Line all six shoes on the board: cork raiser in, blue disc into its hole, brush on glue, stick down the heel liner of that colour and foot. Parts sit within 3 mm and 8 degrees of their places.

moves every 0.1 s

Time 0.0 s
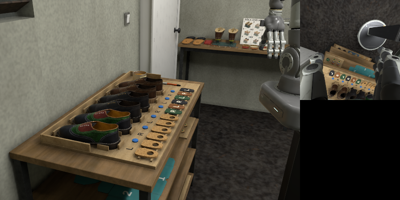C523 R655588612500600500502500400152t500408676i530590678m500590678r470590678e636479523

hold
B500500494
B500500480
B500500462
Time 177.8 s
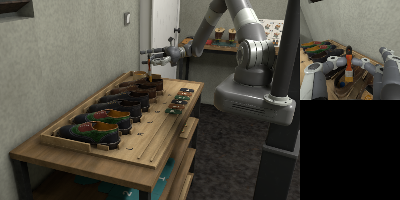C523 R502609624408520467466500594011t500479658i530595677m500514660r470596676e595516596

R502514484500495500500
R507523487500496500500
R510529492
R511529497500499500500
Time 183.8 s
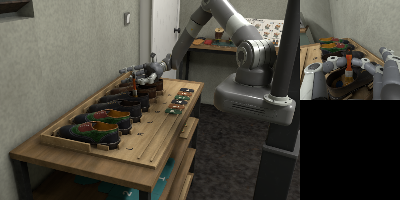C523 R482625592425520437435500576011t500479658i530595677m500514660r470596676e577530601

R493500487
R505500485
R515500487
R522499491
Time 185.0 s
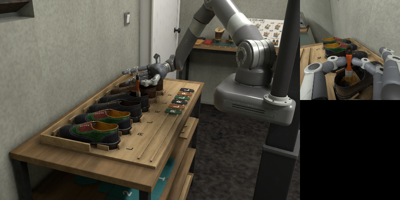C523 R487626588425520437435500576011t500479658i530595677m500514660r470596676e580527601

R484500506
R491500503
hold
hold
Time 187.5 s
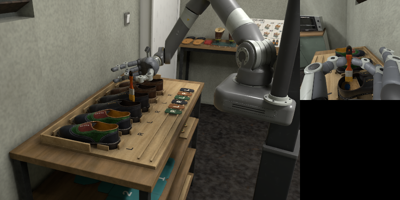C523 R481613559441520422420500560011t500479658i530595677m500514660r470596676e571516590

R511527501
R510528502501500499500
R506522501
R501514500
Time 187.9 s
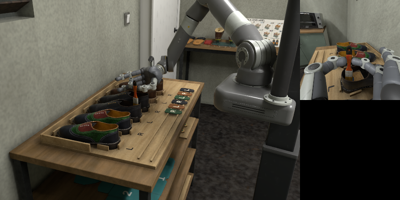C523 R485624559442521422420500560011t500479658i530595677m500514660r470596676e571523595

R492506503
R484502506
R478500507
R477499506
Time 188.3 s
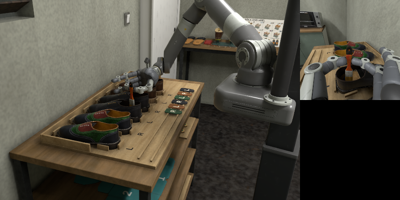C523 R479626561442521421420500560011t500479658i530595677m500514660r470596676e567527596

R478499504
R480500500
R485500493
R493500486
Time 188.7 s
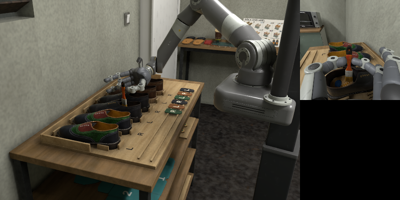C523 R471626561442521421420500559011t500479658i530595677m500514660r470596676e563529595

R505499485
R515499488
R520500492
R523500494
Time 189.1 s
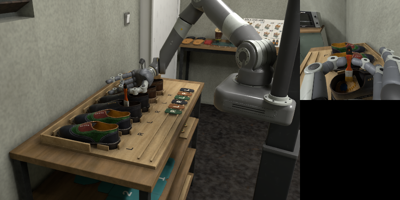C523 R476626556441521422420500560011t500479658i530595677m500514660r470596676e565526594

R523500498
R519500503
R506500506e501499500
R492500506
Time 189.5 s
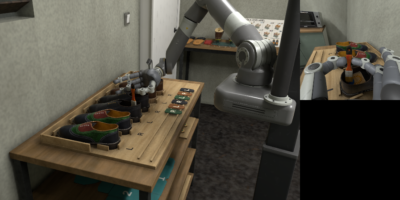C523 R483625557441521422420500560011t500479658i530595677m500514660r470596676e569524595

R482500506
R479500507
R482500507
R486500505
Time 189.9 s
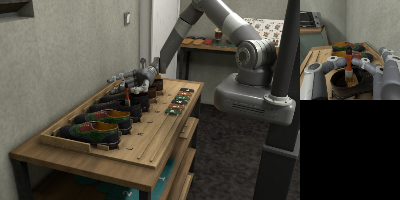C523 R475626559442521421420500559011t500479658i530595677m500514660r470596676e564527595

R492500503
R497499501
hold
hold
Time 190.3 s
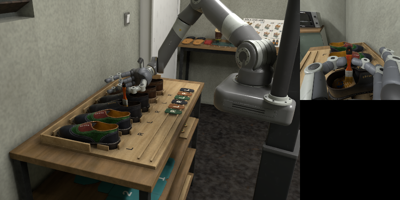C523 R473625560442521422420500560011t500479658i530595677m500514660r470596676e563528595

hold
R501488499
R503476498
R508468494
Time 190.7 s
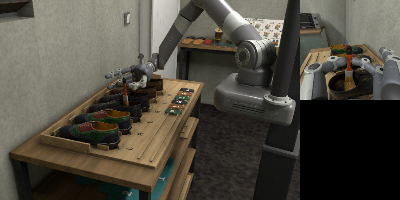C523 R474619559441521422420500560011t500479658i530595677m500514660r470596676e565524593

R511467490500499500500
R507475487500497500500
R500485484500496500500
R495492477499494500500
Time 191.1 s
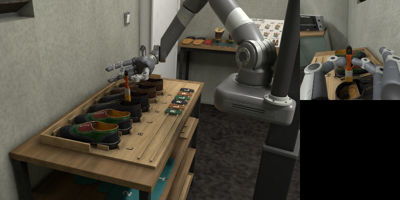C523 R476610554444522420418500557011t500479658i530595677m500514660r470596676e568514587

R494495472499493501500
R495497475500494501500
R495499479500495500500
R495501476500495500500
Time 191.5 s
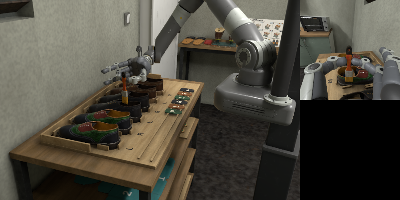C523 R474608542452521415413500549011t500479658i530595677m500514660r470596676e564514585

R494503472500494500500
R494504475500494500500
R496506481500495500500
R502515485500497500500
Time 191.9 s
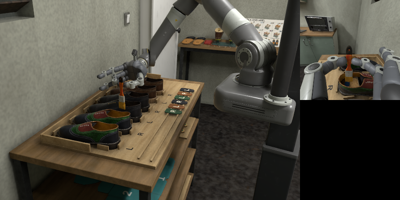C523 R472611532459521411409500542011t500479658i530595677m500514660r470596676e559516584

R507524487500498500500
R509529493
R508529498500499500500e491518507
R506522500e493514505
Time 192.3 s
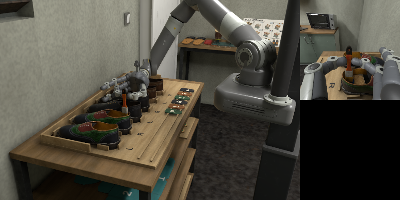C523 R475623529461521410408500540011t500479658i530595677m500514660r470596676e555524587

R501514500
R493506504
R485502509
R480500510
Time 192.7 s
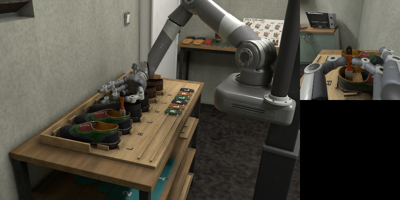C523 R471626532461521410408500540011t500479658i530595677m500514660r470596676e552528588

R478499508
R478500505
R480500502
R485500493
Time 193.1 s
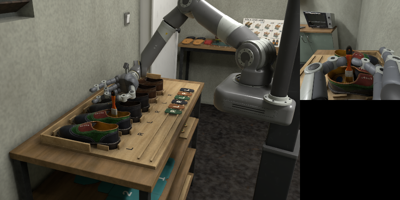C523 R462626533461521410408500539011t500479658i530595677m500514660r470596676e548532587

R493499484
R505499483
R515500487
R521500491
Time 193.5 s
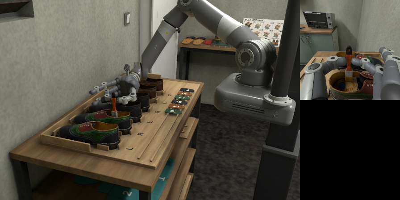C523 R465626526461521410408500540011t500479658i530595677m500514660r470596676e548530586

R522499494
R522500499
R519500504
R506500507
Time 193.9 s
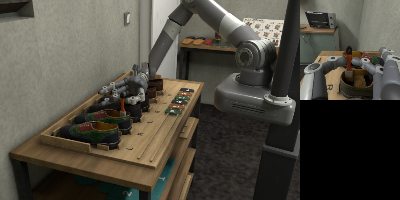C523 R473625526461521411408500540011t500479658i530595677m500514660r470596676e553527587

R492500507
R482501506
R479500507
R481500507
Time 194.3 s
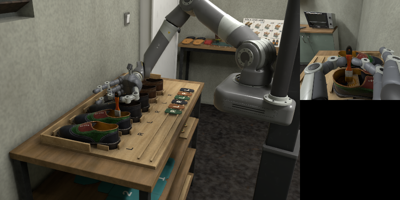C523 R466625530461521410408500540011t500479658i530595677m500514660r470596676e550530587

R486500505
R492499502
hold
hold
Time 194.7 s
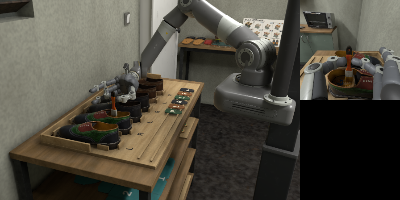C523 R463625531461521410408500540011t500479658i530595677m500514660r470596676e548531587

hold
hold
R501488500
R503476499
R508468494
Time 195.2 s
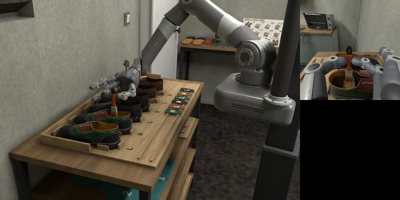C523 R463620531461521410408500540011t500479658i530595677m500514660r470596676e550527586

R510467488500499500500e511469485
R506475485500498500500
R500486482500498500500
R495494475500497500500
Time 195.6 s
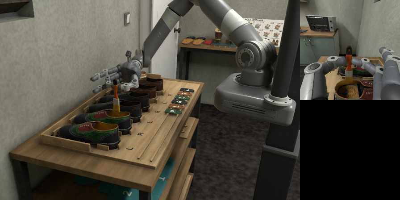C523 R466610524462522410408500539011t500479658i530595677m500514660r470596676e553517580

R493498466500495500500
R491502457499495500500
R490506453499495500500
R496514461500496500500
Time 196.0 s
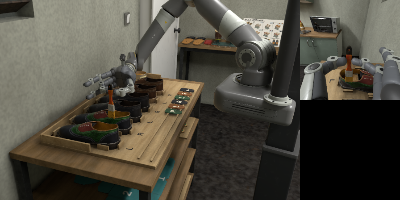C523 R462610507469521407405500531011t500479658i530595677m500514660r470596676e545519575

R503523474501497500500
R508528488
R509529497
R506523500
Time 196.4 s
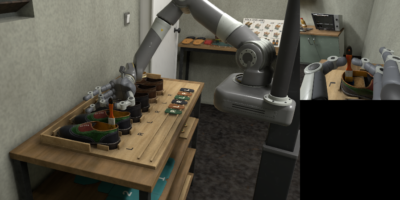C523 R465622499472521406404500529011t500479658i530595677m500514660r470596676e540527576

R501514501500500500500
R493506506
R486502510
R481500511
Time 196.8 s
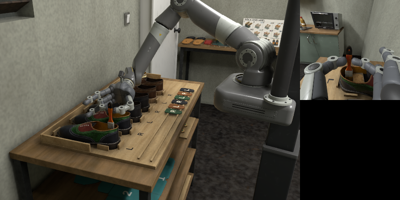C523 R462626502472521406404500529011t500479658i530595677m500514660r470596676e538531577

R479499508
R478499505
R479500502
R485500494
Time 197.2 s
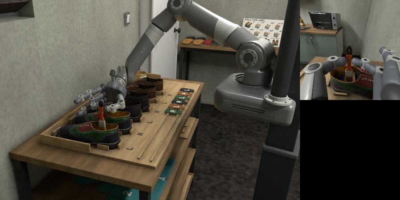C523 R453625504472521406404500528011t500479658i530595677m500514660r470596676e535535575

R493500485
R505499483
R515499486
R520499490e506489500
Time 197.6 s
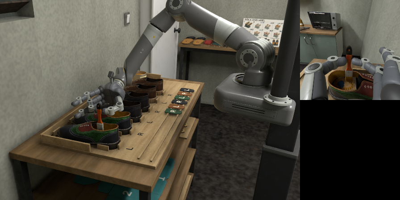C523 R454625498472521406404500529011t500479658i530595677m500514660r470596676e534534574

R522500493
R522500498
R519500504
R506499508
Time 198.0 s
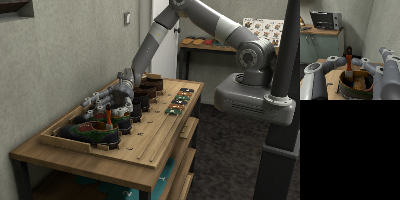C523 R463625497472521407404500529011t500479658i530595677m500514660r470596676e538530575

R492500508
R482501507
R479500507
R482499506
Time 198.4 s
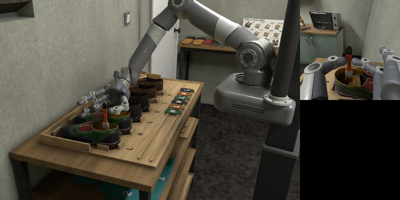C523 R457625500472521406404500529011t500479658i530595677m500514660r470596676e536532575

R486500505
R492500503
hold
R500500500
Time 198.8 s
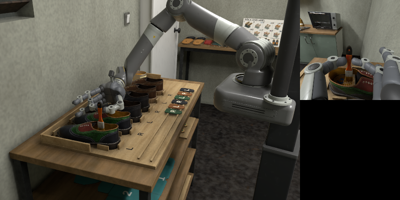C523 R453625501472521406404500528011t500479658i530595677m500514660r470596676e534534574

hold
hold
R501488500
R504475499
